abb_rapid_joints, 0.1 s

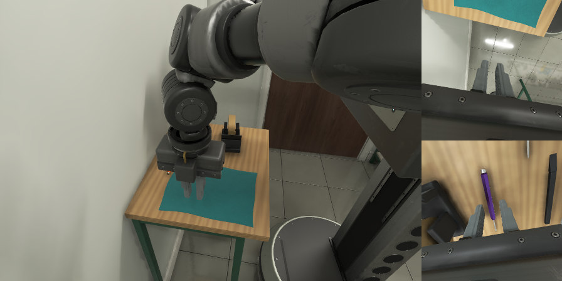R joints 95 21 -116 87 -66 6 73, 562 -198 42, 0 0 -100, 99 -13 0, 28. L joints 120 24 -125 101 -64 23 65, 538 217 207, 0 0 -100, -99 15 0, 14. Torso joints 699. Base. Camera 489 521 589, 4 -77 -63, -100 -5 0
T_ROB_R: MoveAbsJ [94.7,21.3,-116.5,87.1,-65.6,5.6,73.4], vmax, fine, tool0;
T_ROB_R: g_MoveTo 27.6;
T_ROB_L: MoveAbsJ [120.4,23.9,-124.8,101.2,-63.7,23.0,65.5], vmax, fine, tool0;
T_ROB_L: g_MoveTo 14.1;
Set_torso [698.8];
Set_base [0.0,0.0,0.0];

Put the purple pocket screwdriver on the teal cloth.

T_ROB_R: g_MoveTo 31.0;
